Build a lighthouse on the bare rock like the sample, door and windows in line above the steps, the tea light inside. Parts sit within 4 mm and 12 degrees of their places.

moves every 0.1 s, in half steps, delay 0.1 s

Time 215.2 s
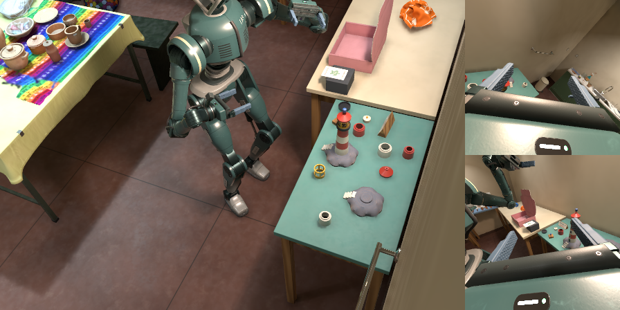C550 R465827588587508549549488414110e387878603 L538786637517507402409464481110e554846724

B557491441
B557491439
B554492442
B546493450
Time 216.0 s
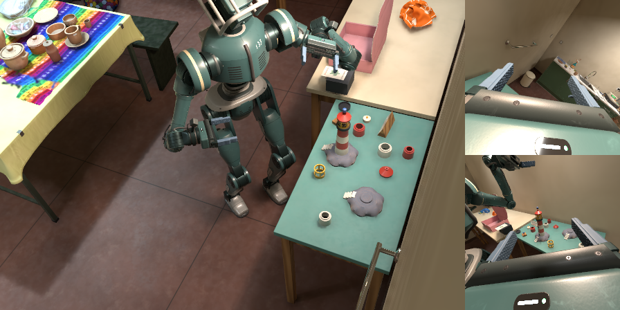C550 R456827550597508523524489404110e385877586 L540787578490508401407464507110e579846655

hold
hold
hold
hold
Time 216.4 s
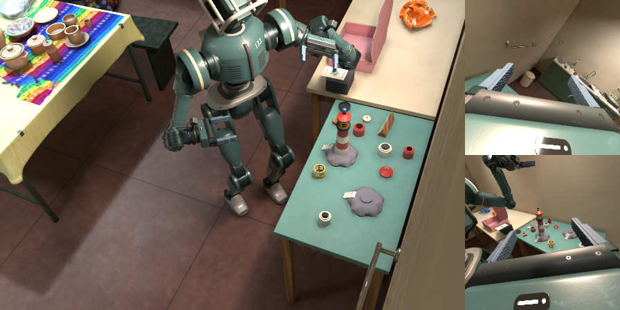C550 R456827551597508524524489404110e385877586 L539787580490507401407464507110e579846656

hold
L511514501504502499467
L525528503508502497500
L542546505512504496500
L553560506515506493500
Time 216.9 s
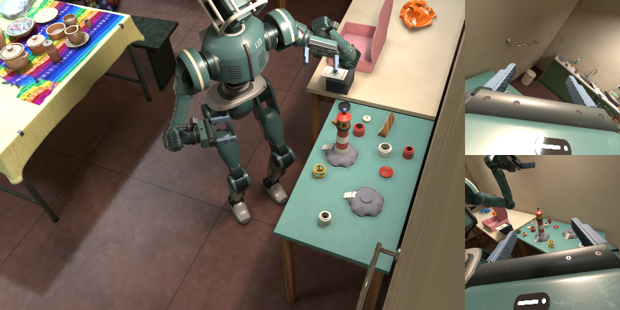C550 R456827551597508524524489404110e385877586 L542789580489510401407465506097e580847659

L562574504519508492500
L566582506521508491500
L567586508521508491500
L566588506523508490500
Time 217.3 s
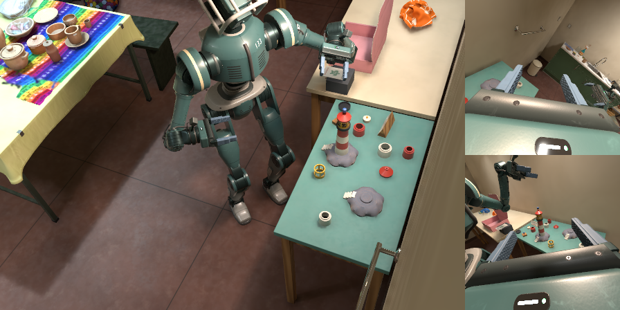C550 R456827551597508524524489404110e385877586 L554804581485524404405469507077e578853674

L565588505521508488500e488512540
L565588505521508488500e489510531
L563590506523508490500e493506526
L562590507523508490500
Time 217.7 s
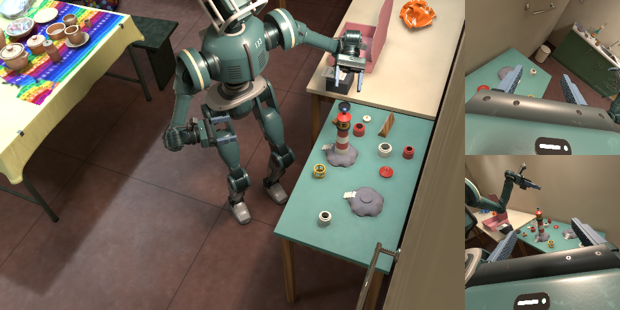C550 R456827551597508524524489404110e385877586 L568823582482540410404475508077e576855684

L561592506521508488500
L559592504521508488500
L558592505520508490500
L556594507520508490500
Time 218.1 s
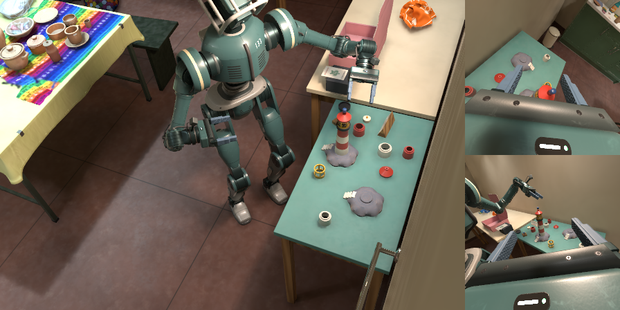C550 R456827551597508523524489404110e385877586 L582843584480555419402481511077e575855688

L556594507521508488500
L555594505520508487500e503500488
L553596506520508487500e501504482
L551596506521508488500e501504479
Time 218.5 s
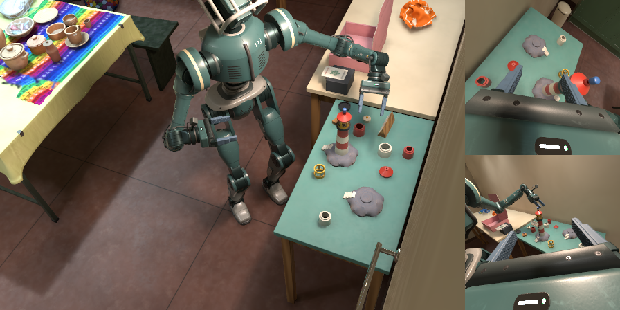C550 R456827551597508523524489404110e385877586 L594863585480568430402487515077e576855687

L549596507521506488500e501504476
L548598506520506487500
L545600505520508487500
L541600506520508487500
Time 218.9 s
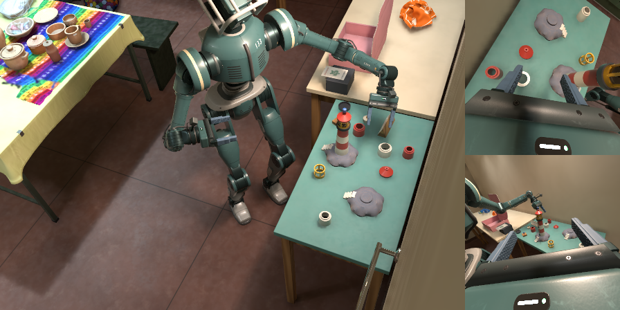C550 R456827551597508523524489404110e385878586 L605884587483580442402493519077e576856682

L536596507520508487500
L533588507516506488500
L525568506513504490500
L515548503509504493500
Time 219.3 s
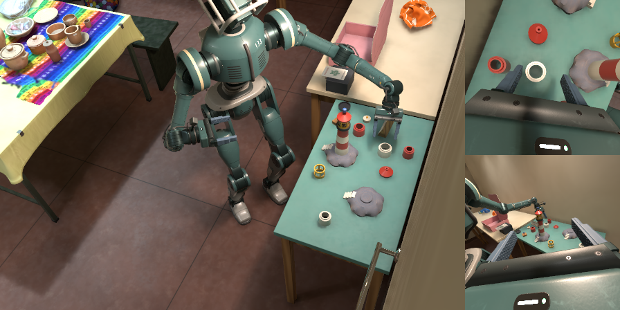C550 R456827551597508523524489404110e385878586 L613905589487588455403498524077e576857674

L507522502
L500506500502500499500
L500500500
hold
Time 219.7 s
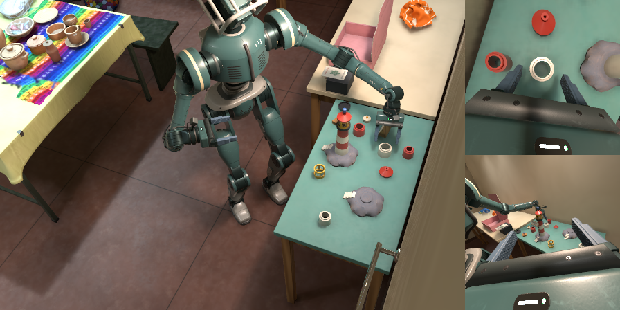C550 R456827551597508523524489404110e385878586 L615911589489591459403500526077e575858672

hold
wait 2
L499522496
L497542490
L496550488500498500500
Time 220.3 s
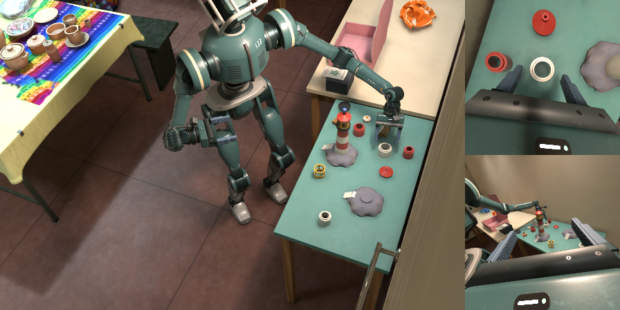C550 R456827551597508524524489404110e385878586 L615912589489591459403500526077e575858671

L497544490
L499536493
L498526494
L499514496
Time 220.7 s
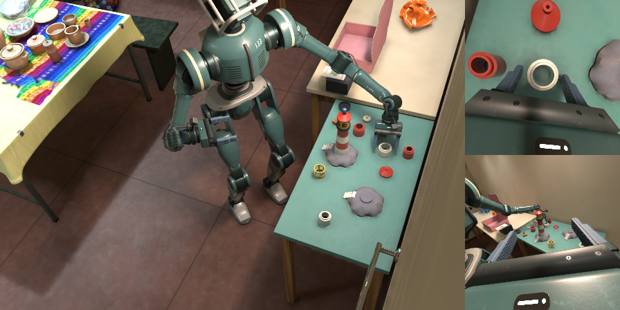C550 R456827551597508523524489404110e385878586 L614922587489591459403500525077e573860666

hold
hold
hold
L501500502502500499492
hold
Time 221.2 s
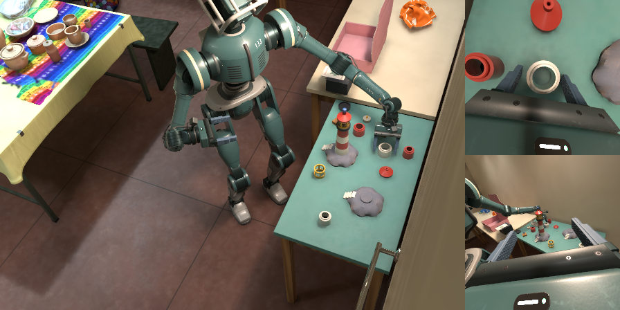C550 R456827551597508524524489404110e385878586 L614924586490591459403500525077e572861665

L500500500500500500492
hold
L500500500500500500492
hold
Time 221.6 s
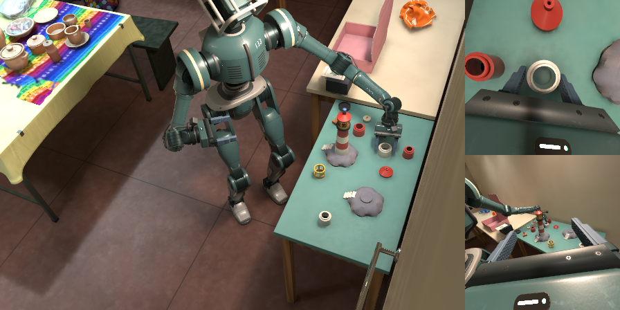C550 R456827551597508524524489404110e385878586 L614924586490591459403500525064e572861665

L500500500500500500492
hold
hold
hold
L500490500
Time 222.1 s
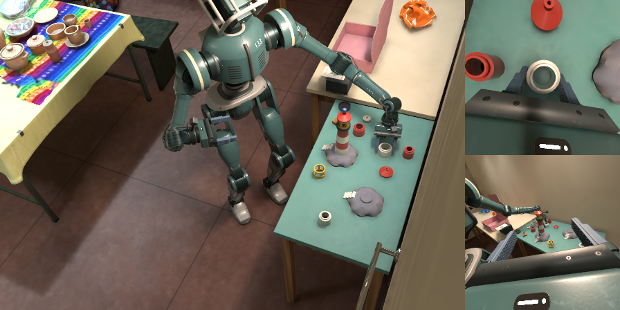C550 R456827551597508524524489404110e385878586 L614924586490591459403500525057e572861665

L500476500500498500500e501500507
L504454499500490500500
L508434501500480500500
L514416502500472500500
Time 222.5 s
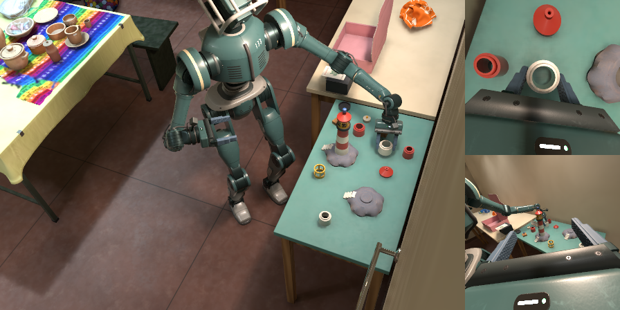C550 R456827551597508524524489404110e385877586 L615917586492591459402501520058e573860667

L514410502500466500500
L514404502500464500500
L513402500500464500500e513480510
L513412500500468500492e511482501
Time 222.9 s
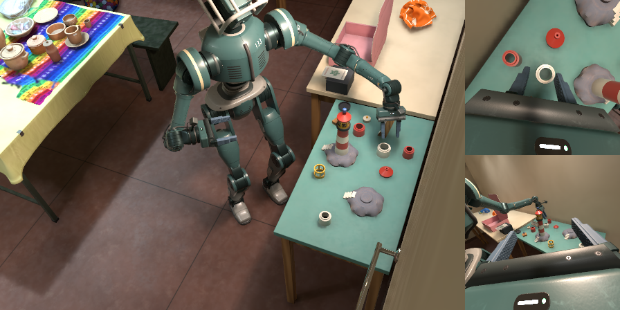C550 R456827551597508524524489404110e385877586 L617897587503591458400501495050e576856673

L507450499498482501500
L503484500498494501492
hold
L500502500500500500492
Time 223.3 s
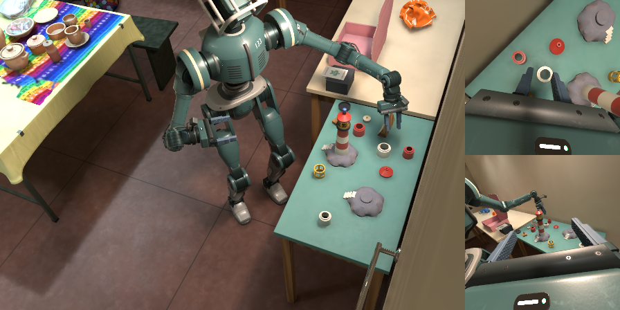C550 R456827551597508524524489404110e385877586 L619888587508590458401500483037e578853674

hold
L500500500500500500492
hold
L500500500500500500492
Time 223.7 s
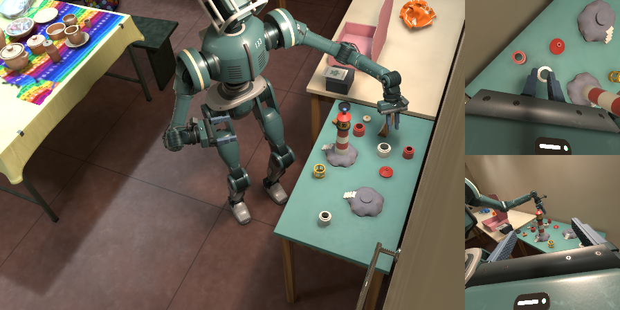C550 R456827551597508524524489404110e385877586 L619888587508590458401500483021e578853674

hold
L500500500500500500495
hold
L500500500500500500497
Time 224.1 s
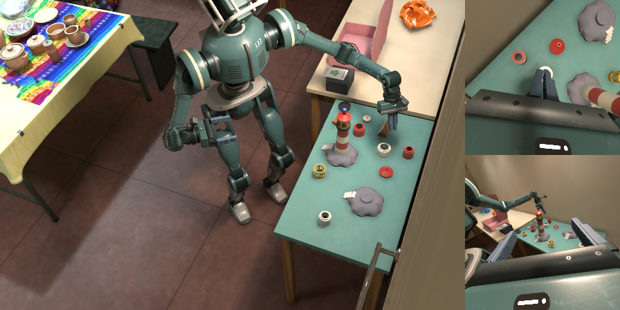C550 R456827551597508524524489404110e385877586 L619888587508590458401500483005e578853674

L500502500500502500540
L497516502500508500540
L491534505500518500540
L488552507500526500540
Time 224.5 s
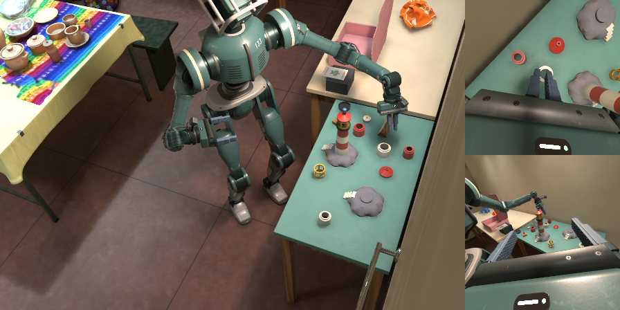C550 R456827551597508524524489404110e385877586 L618890587506590458401501487016e578854674

L487562510500532500540
L486568511500536500540
L486566511500536500539
L487556510500530500500
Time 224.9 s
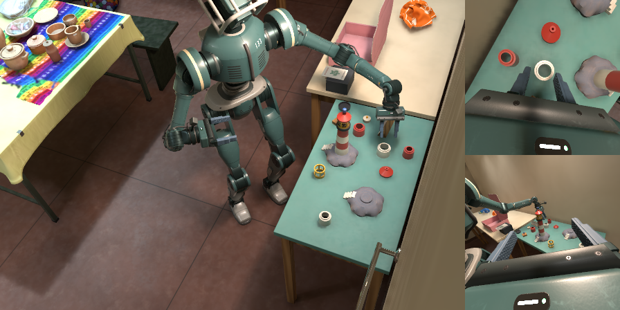C550 R456827551597508523524489404110e385877586 L615903589496591458401501512052e576856675

L489542506500522500500
L494522502
L500506500500504500500
hold
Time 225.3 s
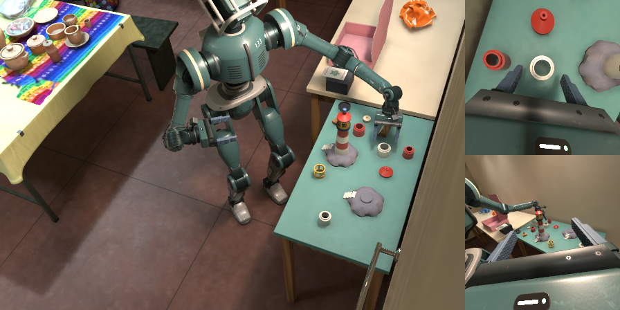C550 R456827551597508523524489404110e385877586 L614911590490591459403501525077e575858673

hold
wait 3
L498522494
L496542488502498499500
L494550487
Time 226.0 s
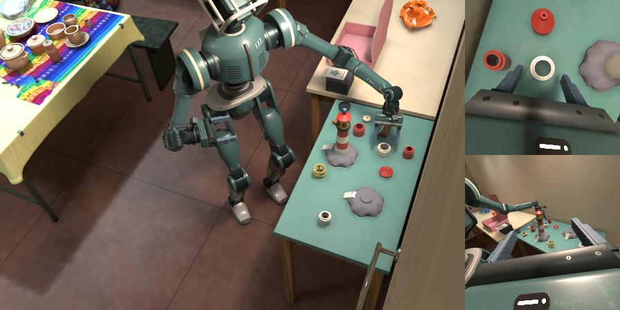C550 R456827551597508524524489404110e385877586 L614912590490591459403500525077e575858672

L497546487
L497536490
L498526491
L499514496
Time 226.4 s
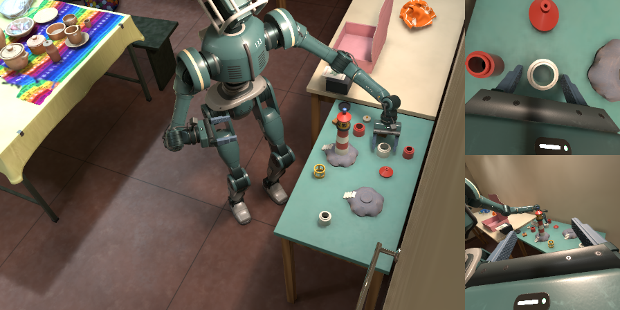C550 R456827551597508523524489404110e385877586 L613922587490591459403501524077e572861668

hold
hold
L498500501500500500492
hold
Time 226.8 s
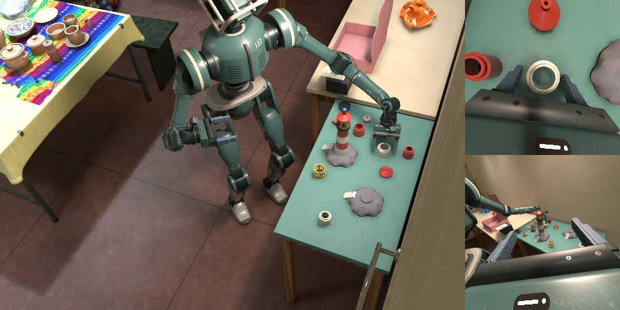C550 R456827551597508524524489404110e385877586 L613924586491591460403501524077e572861666

hold
L502500499500500500492
hold
L500500500500500500492
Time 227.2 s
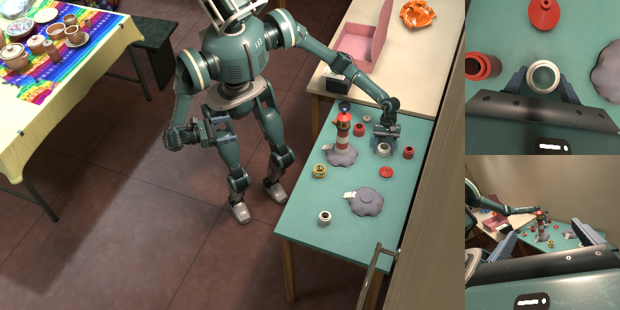C550 R456827551597508524524489404110e385877586 L613924587491591460403501524061e572861667

hold
L500500500500500500492
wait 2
L500496500
L501482502500498500500
L503464500500494500500e504498512
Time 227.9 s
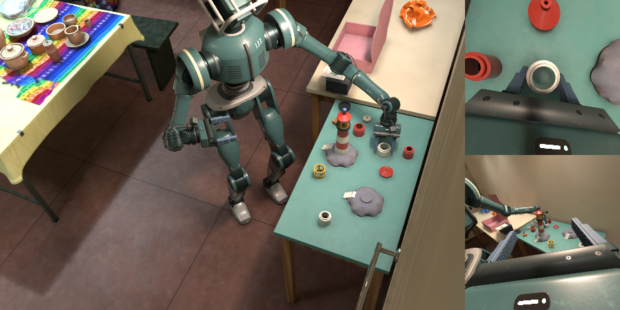C550 R456827551597508524524489404110e385877586 L613924587491591460403501524057e572861667

L508442501500482500500e508494519
L514426502500470500500e511488524
L517416502500464500500
L516416500500464500500
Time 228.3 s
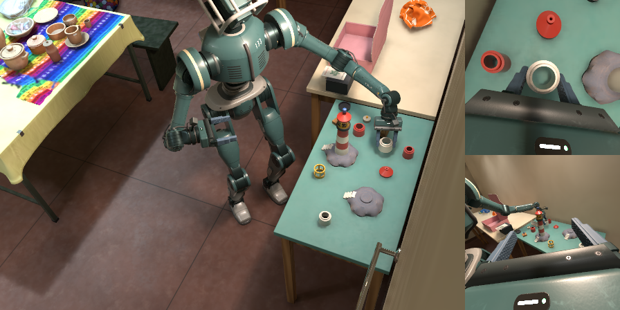C550 R456827551597508524524489404110e385877586 L614912587496591459401501512057e574859671

L516416500501464502500
L517414499500462500500
L517412502500462500500
L517414502500464500500
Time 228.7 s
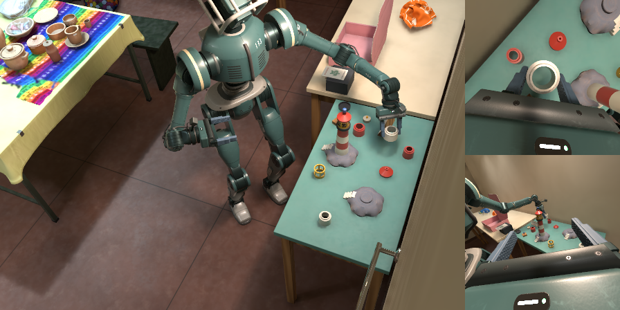C550 R456827551597508524524489404110e385877586 L618894587507591459401501485057e577855674

L517414502498464501500e511482489
L514416502500462500500
L514414502500462500500
L515412503500464500500
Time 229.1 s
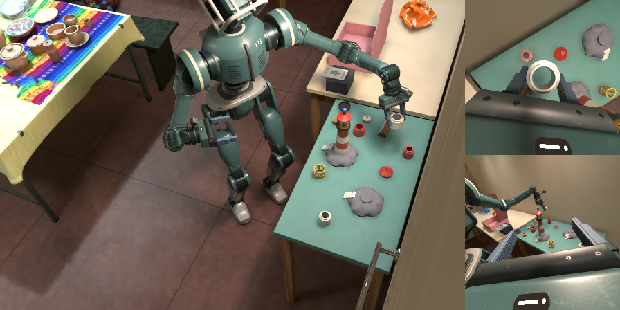C550 R456827551597508524524489404110e385877586 L621876587518591462409500458057e580850672

L515414503500464500500
L515416503500464500500
L512424503500468500500
L508438504500472500500e511464479
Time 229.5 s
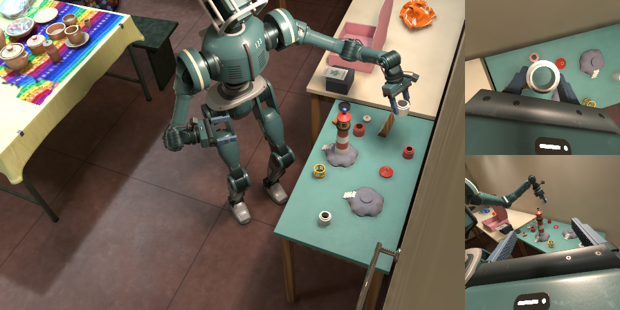C550 R456827551597508524524489404110e385877586 L624857588528591468424500435057e582844666

L504464502500484500500e510472490
hold
L500500500500500500500
hold
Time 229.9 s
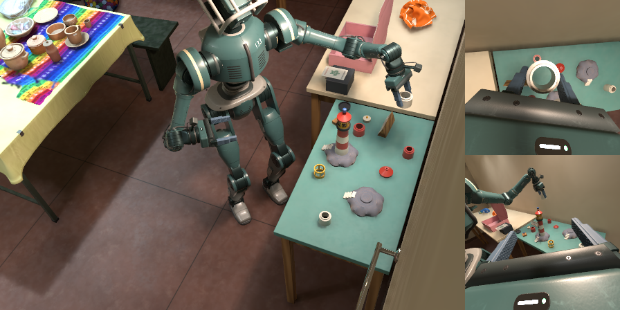C550 R456827551597508524524489404110e385877586 L625849589531591472433500426057e584838663

hold
B501498501
B503496503
B505493505
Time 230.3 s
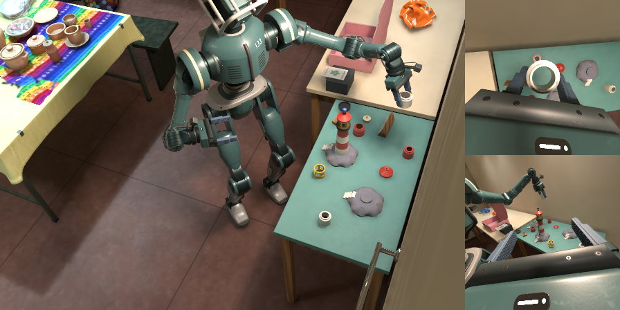C550 R456827551597508524525489404110e385877586 L625849589531591471433500426057e584838663

B506489506
B508486508
B510483510
B512480512
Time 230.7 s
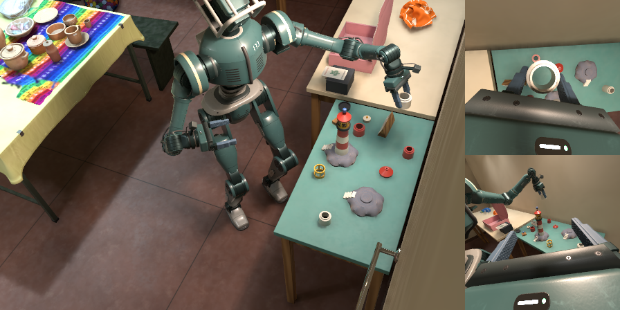C550 R456827546596508526526489404110e383877581 L624849587532590472435500424057e581838661

B513477513
B515475515
B517473516
B518471517
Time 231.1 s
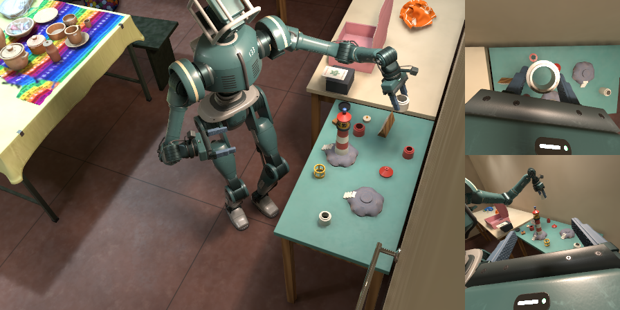C550 R455827536595508530530489405110e381877568 L621849584533590473438500422057e576839657

B519469519
B520467520
B521465521
B523463522
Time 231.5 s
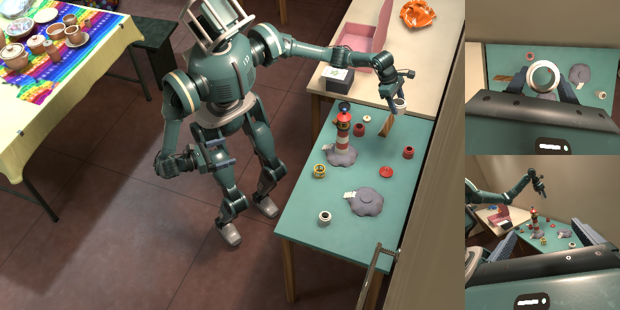C550 R454827522593508535536489407110e379877551 L617849579535590475442500418057e568839650

B523463523
B523462523
B524461523
B525460524
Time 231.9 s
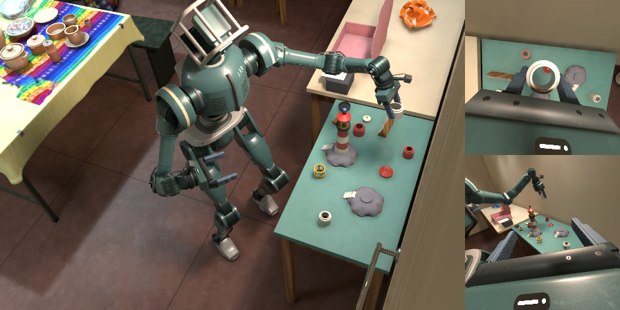C550 R454827506591508541542489410110e377877529 L613849574536591478448500415057e560839641

B525460524
B524461524
B524461523
B524461523
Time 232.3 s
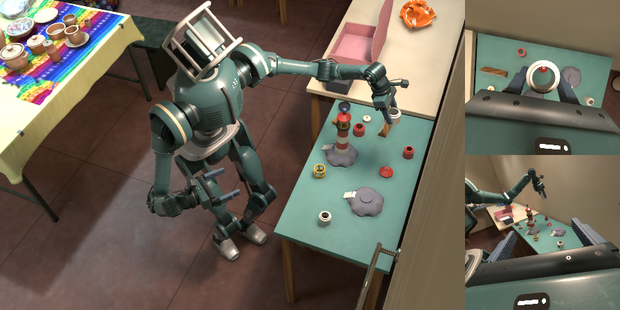C550 R456827488588508548548489413110e377877506 L609849568538591480454500411057e551839631

B523462523
B523463522
B522465521
B521466521
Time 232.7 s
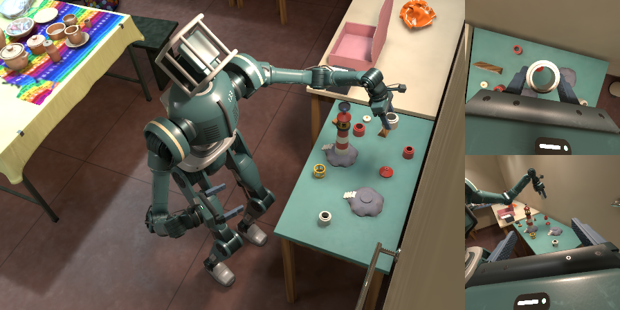C550 R458827472584508553554489417110e378877484 L606849561539590483460500408057e544839620

B520468520
B518470518
B517472517
B515474515
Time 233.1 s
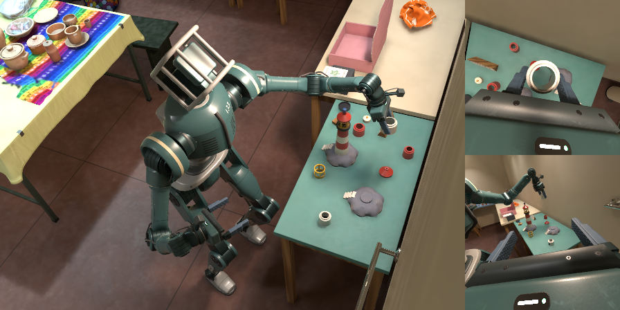C550 R461827458581508558559489420110e381877466 L604849556540591485466500406057e538838611

B514476514
B513479512
B511482511
L501500502 B509485509
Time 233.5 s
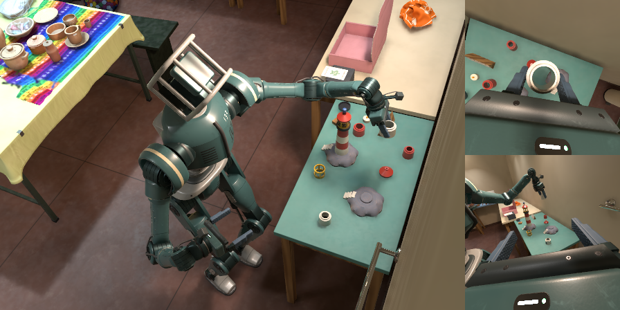C550 R463827449579508561562489422110e383877452 L602849552540590487469500405057e534838604

B507488507
B505491505
B503494504
hold
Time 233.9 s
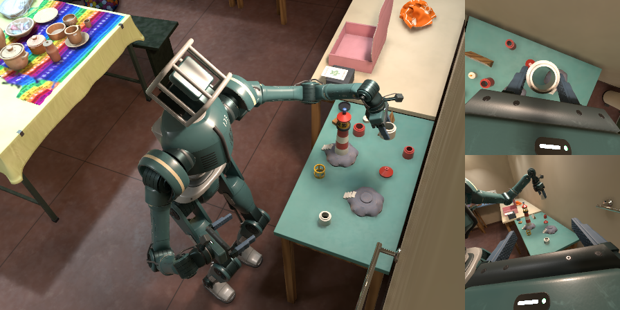C550 R465827444577508563563489423110e385877445 L601849550541591488471500404057e532838600

hold
hold
L491524489500488500500
L483550475500474500500e494514499
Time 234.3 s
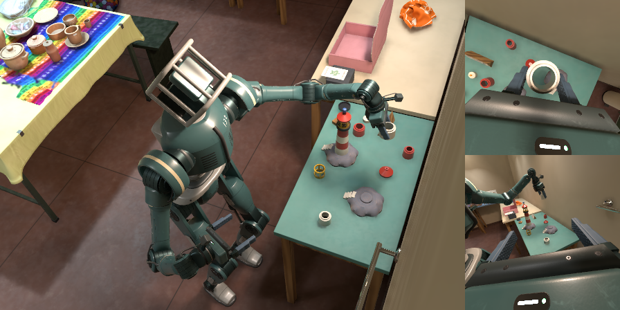C550 R465827444577508563564489424110e385877445 L601849551541590488472500404057e532838600

L478568466500466500500e493520495
L477568467500466500500e495518491
L474570464500466500500e496520482
L474568467500464500500e498514481
